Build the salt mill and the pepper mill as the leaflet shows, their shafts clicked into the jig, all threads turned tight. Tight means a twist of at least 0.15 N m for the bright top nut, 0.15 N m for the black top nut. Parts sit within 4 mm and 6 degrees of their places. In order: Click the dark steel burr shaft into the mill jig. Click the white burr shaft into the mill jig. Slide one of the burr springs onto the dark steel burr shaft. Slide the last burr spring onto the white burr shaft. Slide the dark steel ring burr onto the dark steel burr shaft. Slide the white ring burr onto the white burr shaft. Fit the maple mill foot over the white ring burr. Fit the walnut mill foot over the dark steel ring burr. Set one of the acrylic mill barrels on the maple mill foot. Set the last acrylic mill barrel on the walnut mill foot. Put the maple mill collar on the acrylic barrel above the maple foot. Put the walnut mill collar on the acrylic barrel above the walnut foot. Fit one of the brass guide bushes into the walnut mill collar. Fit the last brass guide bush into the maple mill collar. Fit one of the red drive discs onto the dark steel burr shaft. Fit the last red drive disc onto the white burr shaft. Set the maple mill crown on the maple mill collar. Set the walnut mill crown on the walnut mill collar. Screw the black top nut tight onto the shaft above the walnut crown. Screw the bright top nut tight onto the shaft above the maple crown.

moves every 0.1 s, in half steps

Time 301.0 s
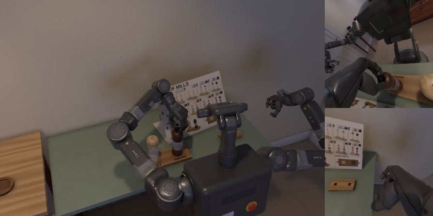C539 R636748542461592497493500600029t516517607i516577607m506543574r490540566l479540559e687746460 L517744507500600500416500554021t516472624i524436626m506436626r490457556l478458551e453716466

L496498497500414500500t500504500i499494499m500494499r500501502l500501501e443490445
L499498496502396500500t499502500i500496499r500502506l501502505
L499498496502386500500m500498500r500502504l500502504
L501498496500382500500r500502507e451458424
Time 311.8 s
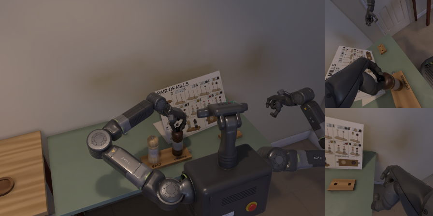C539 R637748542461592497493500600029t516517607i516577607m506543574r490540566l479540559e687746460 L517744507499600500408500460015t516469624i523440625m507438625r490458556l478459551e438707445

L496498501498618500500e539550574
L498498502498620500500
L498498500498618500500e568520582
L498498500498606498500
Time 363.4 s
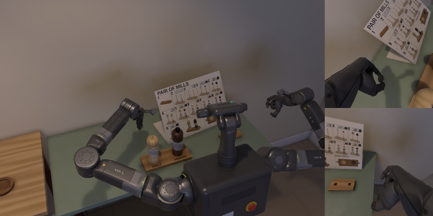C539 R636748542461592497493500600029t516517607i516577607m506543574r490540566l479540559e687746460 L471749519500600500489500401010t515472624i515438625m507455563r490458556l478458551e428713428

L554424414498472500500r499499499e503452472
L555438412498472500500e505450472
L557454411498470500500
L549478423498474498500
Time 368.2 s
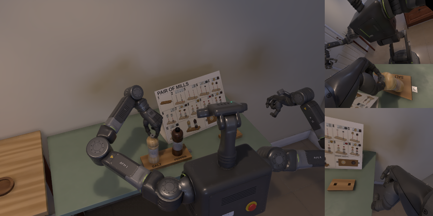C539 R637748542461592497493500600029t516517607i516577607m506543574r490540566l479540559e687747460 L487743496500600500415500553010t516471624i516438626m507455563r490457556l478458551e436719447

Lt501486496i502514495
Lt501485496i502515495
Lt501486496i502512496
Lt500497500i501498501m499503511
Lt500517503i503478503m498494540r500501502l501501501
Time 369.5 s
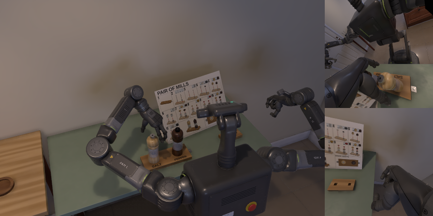C539 R636748542461592497493500600029t516517607i516577607m506543574r490540566l479540559e687747460 L487743495500600500415500552096t515511623i523397625m506396625r490460566l478460558e436719447

L498498498500478500500t500484501i500511500m500513500
L498498498502450500500t500487500m500512500e477496459
L498498498502422500500t500488500i501507499m500512500
L498498498502400498500t500486500i500511500m500512500
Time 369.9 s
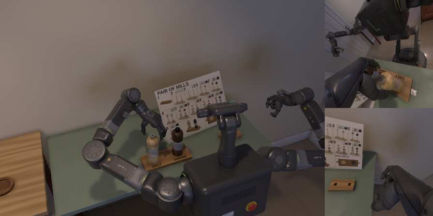C539 R636748542461592497493500600029t516517607i516577607m506543574r490540566l479540559e687746460 L487743495499600500404499526068t515494624i524409625m506413625r490460566l479461559e433719440

L499498496500386498500t500487500i500513500m500512500e461490403
L499498496500382498500t500489500i500512500m500512500
L498498498500380500500t500491500i500512500m500511500
L498500498502384500500t500497500i500510500m500505500
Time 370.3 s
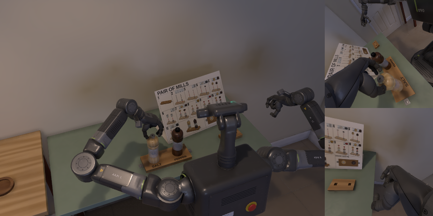C539 R636748542461592497493500600029t516517607i516577607m506543574r490540566l479540559e687746460 L487743495499600499412499453038t515479624i524425625m506428625r490460566l479461559e426717423

L498498498502388498500t500498500i500505500m500504500
L500498498500388498500t500501500i501500500m500501500e500470467
L500498500500386498500t500496499i500501499m500503499r500500499l500500499
L498498500500386500500t500497500i500501500m500501500r500499500l500499500
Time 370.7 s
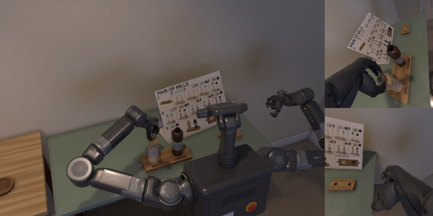C539 R636748542461592497493500600029t516517607i516577607m506543574r490540566l479540559e687746460 L487743495500600499467499406032t515477624i524429625m506431625r490460566l479461559e426712416

L498498500500386500500t500496500i499503500m500502500r500500499e521448540
L498498500500382500500t500501501i500499501m500499501r500500501l500500501
L498498500500380500500t499500500i500501500e548430582
L498498502500380500500
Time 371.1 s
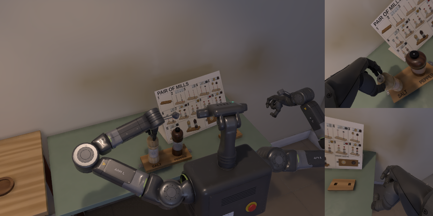C539 R636748542461592497493500600029t516517607i516577607m506543574r490540566l479540559e687747460 L487743495500600500540500408029t515475625i524431626m506431625r490460566l479461560e431701426

L500500500500380500500i500501500e576416585
L500502500498380502500e595392568
L498498498498384502500e612376545
L496496497500394502500e604398533
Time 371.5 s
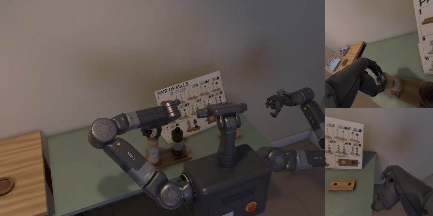C539 R636748542461592497493500600029t516517607i516577607m506543574r490540566l479540559e687747460 L487744495500600500593500463029t515475624i524432626m506431626r490460567l479461560e448683439

L496496497500416500500e583430523
L496498497500450500500
hold
hold
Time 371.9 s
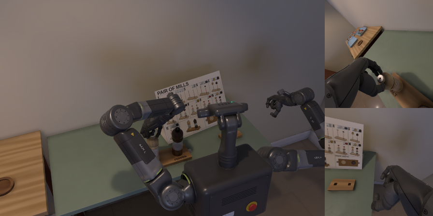C539 R637748542461592497493500600029t516517607i516577607m506543574r490540566l479540559e687746460 L486743495500600500600500501029t515475624i524432626m506431626r490460567l479461560e458674442

L498500500
hold
hold
hold
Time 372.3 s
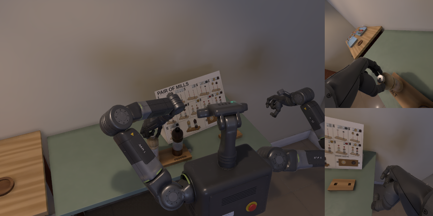C539 R637748542461592497493500600029t516517607i516577607m506543574r490540566l479540559e687746460 L486743495500600500600500501029t515475624i524432626m506431626r490460567l479461560e458674442

L500500500
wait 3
L496498497500502500500t500496500i500504500m500504500
L496498497500506500500t500495500i500505500m500505500
Li500506500m500506500
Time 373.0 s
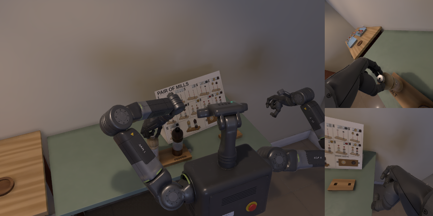C539 R637748542461592497493500600029t516517607i516577607m506543574r490540566l479540559e687746460 L486743495500600500600500499023t515472624i524435626m506434626r490460567l479461560e458674442

Lt500496500i500506500m500506500
Lt500501500i500506500m500506500
L496500499500506500500t500499500i500502500m500501500
L498500500500530500500t501492498i499504498m500503498r500500499l500500499
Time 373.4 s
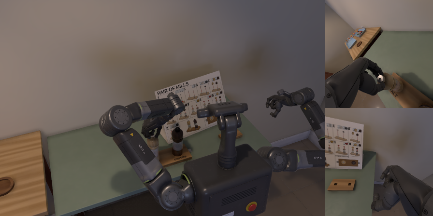C539 R636748542461592497493500600029t516517607i516577607m506543574r490540566l479540559e687746460 L486743495500600500600500497019t515473625i524438626m506439626r490460567l479461560e458674442

L498500498500562498500t502484496i499506498m500505497r500500497l501500497
L498500498500590498500t502481494i498508497m500507496e443520443
L498498498500608498500i498509497r500500497
L498498498500616500500t501482495i498510497m499508497r500500497l501500497
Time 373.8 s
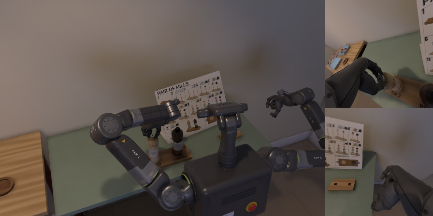C539 R637748542461592497493500600029t516517607i516577607m506543574r490540566l479540559e687747460 L486743495500600500586499449016t516470624i524438626m506439625r490460564l479461557e448678433

L498498500502620500500t500483495r500500497e418566416
L498498498502620500500r500500497
L498498498500618500500r500500497l500500498
L498498498500614500500e448578438
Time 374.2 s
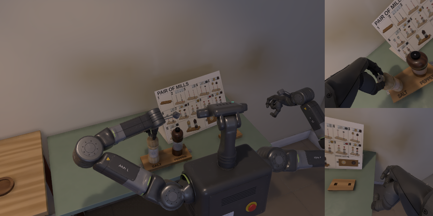C539 R636748542461592497493500600029t516517607i516577607m506543574r490540566l479540559e687747460 L486743495500600500525500403016t516469624i524438626m505439625r490460560l479461554e433691418

L496498499500610498500r500499497l500500498
L498498500500606498500
L498498500500604498500e477566502
L498498500500606498500t499484495r499499499l500499499e482576531
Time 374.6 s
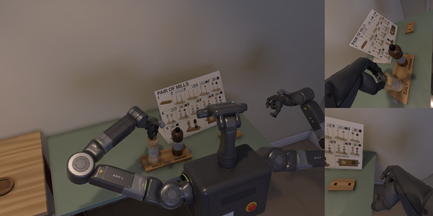C539 R637748542461592497493500600029t516517607i516577607m506543574r490540566l479540559e687747460 L486743495499600500457500410016t516469624i524438626m505439625r491459558l479461552e427704412

L496498499498612498500
L496498499498616500500
L498496500500620500500t498484495m501508497r500499499l500499499
L498498500500620500500
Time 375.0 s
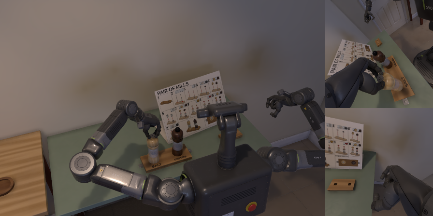C539 R637748542461592497493500600029t516517607i516577607m506543574r490540566l479540559e687747460 L486743495499600500407499463016t516469624i524438626m505439625r490459557l479460552e427713423

L498498500500622498500
L498498500500616500500e539500597
L498496498498604500500e542486583
L498496498498578502500
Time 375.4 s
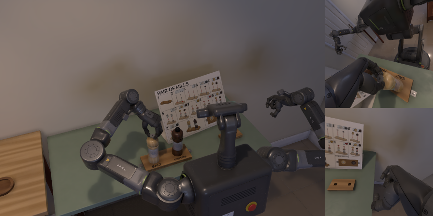C539 R636748542461592497493500600029t516517607i516577607m506543574r490540566l479540559e687746460 L486743495501600501406501535016t515469624i524438626m506438626r490458556l478459551e433715440

L498496498500544502500
L498496498500516502500
hold
hold
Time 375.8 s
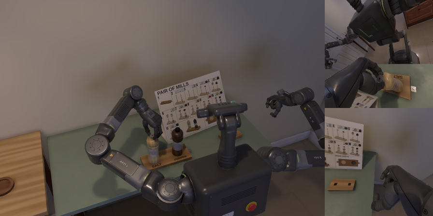C539 R636748542461592497493500600029t516517607i516577607m506543574r490540566l479540559e687746460 L486743495500600500415500552016t515469624i524438626m506438626r490458556l478459551e436714445

L498496498500496500500t499487496i499508497m500507497r500499499l500499500
L498496498500494500500t500495499i499503499m500503499r500499500
Lt500501500i500499500m500499500r500501500l500501500
L498498498500492500500t500501500i499498500m500499500r500501500l500501500
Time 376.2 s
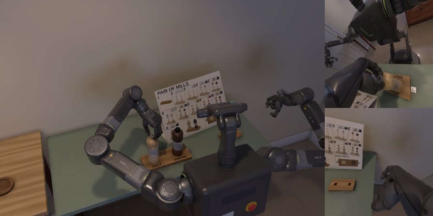C539 R636748542461592497493500600029t516517607i516577607m506543574r490540566l479540559e687746460 L486743495500600500414500550018t515470625i524437626m506437626r490458556l478458551e435714444

L498498498500468500500t500502500i500498500m500498500
L498498498500438500500t500502500i500498500m500498500e474496451
L498498498500410500500t500505500i500495500m500494500r500500501l501500501
L498498498500392500500i500495500r500501502l501500503
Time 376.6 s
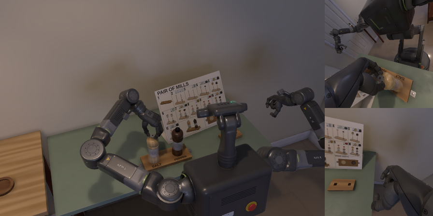C539 R636748542461592497493500600029t516517607i516577607m506543574r490540566l479540559e687746460 L486743495500600500402500518024t514473625i524434626m506434626r490459556l478459551e432714436

L498500498502384500500t501502500m500496499r500501506l501501503e467492404
L498498498502380500500i500499499m500499499r500501504l501501506
L500498498502382500500l500501504
L500498498500384498500r500499504l500500503e492474431
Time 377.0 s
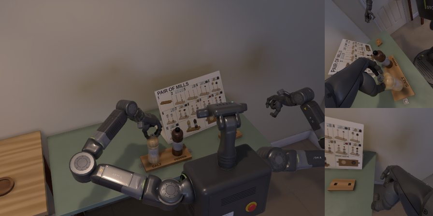C539 R636748542461592497493500600029t516517607i516577607m506543574r490540566l479540559e687747460 L486743495499600500417499445029t515475625i524431625m506431625r490460561l479460557e426712419

L500498498500388498500l500500502
L498498498500390498500r500500504
L500498498500392500500
L500498500500392500500l500500501
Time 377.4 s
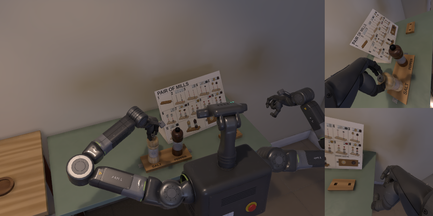C539 R636748542461592497493500600029t516517607i516577607m506543574r490540566l479540559e687747460 L486743495500600500473500404029t515475625i524431625m506431625r490460565l479461559e427705413

L500498502500388500500e531434544
L498498502500384500500
L498498502500382500500
L498500500500380500500e569428590
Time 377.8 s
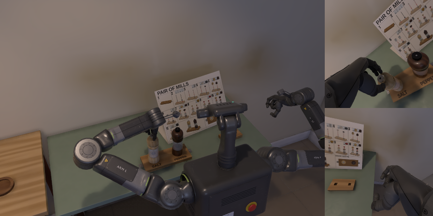C539 R636748542461592497493500600029t516517607i516577607m506543574r490540566l479540559e687746460 L486743495500600500545500411029t515475625i524431625m506431625r490460566l478460559e434693424

L498500500500380500500
L498498500500378502500e588430583
L500498500498384502500e591432568
L498498498498398500500e591432545
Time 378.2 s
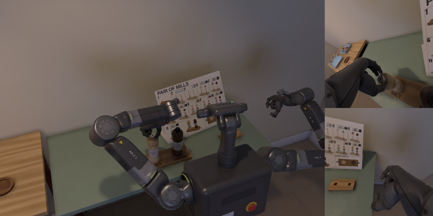C539 R637748542461592497493500600029t516517607i516577607m506543574r490540566l479540559e687747460 L486743495500600500595500468029t515475625i524431625m506431625r490460566l478460559e449680439

L498500498500426500500
L498498498500462500500
hold
hold
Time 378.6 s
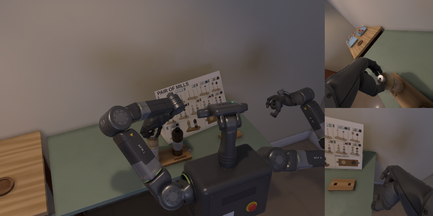C539 R636748542461592497493500600029t516517607i516577607m506543574r490540566l479540559e687746460 L486743495500600500600500501029t515475625i524431625m506431625r490460566l478460559e457675443

hold
L500498500500504500500t500497500i500502500m500503500
L500498500500506500500t500495500i500504500m500505500
L498500500t500495500
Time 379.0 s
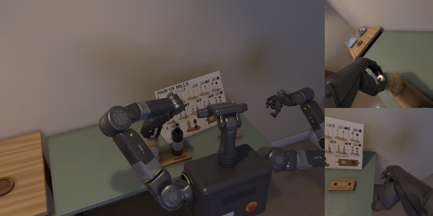C539 R637748542461592497493500600029t516517607i516577607m506543574r490540566l479540559e687746460 L486743495500600500600500499025t515473625i524433625m506433625r490460566l478460559e457675443

Lt500495500i500504500m500505500
Lt499500500i500504500m500505500
L498498498500506500500m500505500
L498498498500530500500i500504500m500500499e487498481
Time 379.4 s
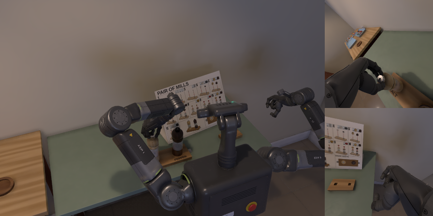C539 R637748542461592497493500600029t516517607i516577607m506543574r490540566l479540559e687746460 L486743495500600500600500497020t515472625i524437625m506437626r490460566l478460559e457675442

L498500498500562500500i500504500m500499499
L498500498500592498500i499504500
L498500498500608498500t500495499i499501500m500502500e427536430
L498498498500616498500t501488497i499504498m500505499r500500498l501500499
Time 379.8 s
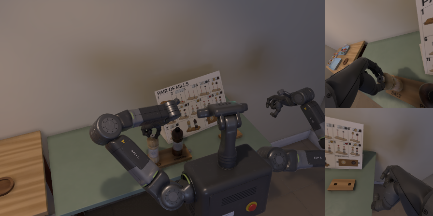C539 R636748542461592497493500600029t516517607i516577607m506543574r490540566l479540559e687747460 L486743495500600499585499448020t515472625i524438626m506437625r490460566l478460559e447679433

L498498498502618500500t502482495i498508497m499508497r500500497l501500497
L498498498502620500500t501482495i498509497m499508497e424576415
L498498500502620500500m500509497r500500497
L498498500500614498500i499510497m500508497r500500497l500500498
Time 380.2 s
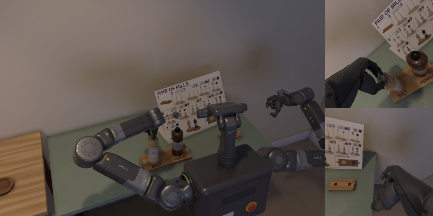C539 R636748542461592497493500600029t516517607i516577607m506543574r490540566l479540559e687747460 L486743495499600499525500403016t516469624i524438625m506438625r490460563l479460557e433692418

L498498500500608498500l500500498
L498498500500604498500t500484495r500500497l500499498
L498498500500606498500e480562500
L498498500500608498500r500499497l500499498e483572527
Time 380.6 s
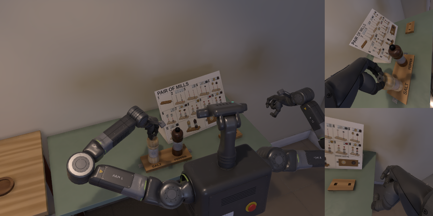C539 R636748542461592497493500600029t516517607i516577607m506543574r490540566l479540559e687747460 L486743495500600499457499410016t515469624i525439625m506438625r491460559l479460554e427704413

L498498500500612498500
L498498500502618500500t500486496i498507497m500507497l500499498
L498498500502620500500t500488497i498507498r499499498l500499498
L498498500500620500500t500487496i498508497
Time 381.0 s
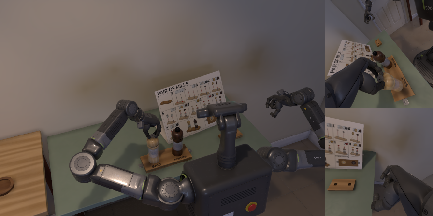C539 R636748542461592497493500600029t516517607i516577607m506543574r490540566l479540559e687746460 L486743495499600500407499463016t515469624i524439625m506438625r490459557l478459552e427714424

L498498500500620500500t500485495i498509497m500508497r499499499
L498498500500614500500t500484495r500498499e539504597
L498498500500604500500e540492581
L498498500500578500500m500508496
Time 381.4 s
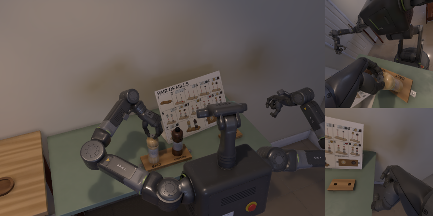C539 R636748542461592497493500600029t516517607i516577607m506543574r490540566l479540559e687747460 L486743495500600500407500536016t515469624i524439625m506438625r490457556l478458551e433715441

L498498498500542500500
L498498498
hold
Lt499490497i498507498m500506498
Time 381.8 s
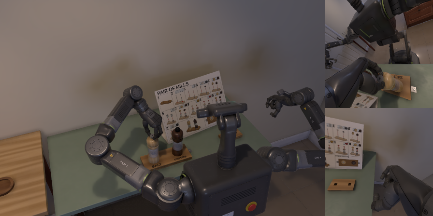C539 R636748542461592497493500600029t516517607i516577607m506543574r490540566l479540559e687746460 L486743495501600500415501552016t515469624i524439625m506438625r490457555l478458551e436715445

hold
hold
Lt499489497
L496496497
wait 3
L498496498502498500500t499494499i499504499m500504499
L498496500502494500500t500499500i500501500m500501500
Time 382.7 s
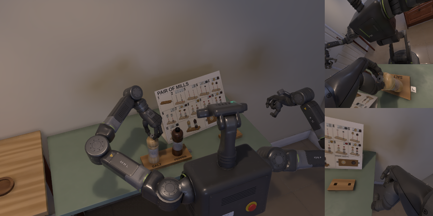C539 R637748542461592497493500600029t516517607i516577607m506543574r490540566l479540559e687747460 L486743495500600500415500552017t515470624i524439625m505438625r490457555l478458551e436715445

Lt500501500i500499500m500499500
L498498498500492500500t500502500i500499500m500498500
L498498498500470500500i500498499m500498499e487492473
L498500498500438500500t500503500i500498500m500498500
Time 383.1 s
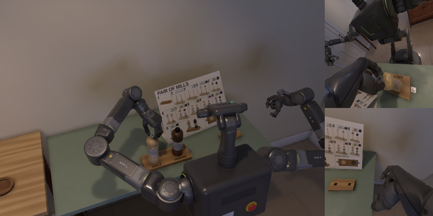C539 R637748542461592497493500600029t516517607i516577607m506543574r490540566l479540559e687747460 L486743495500600500411500545021t514472625i524436626m505435626r490457555l478458551e435714443

L496500497500408500500t500504500i500494500m500496500r500501502l500501501
L498500498500392500500i499494500r500502506l501502505
L498498498500382500500i500496500m501497500r500502505l500501504e467492404
L500498498500382498500t501500500i500499500r500503504l501502504
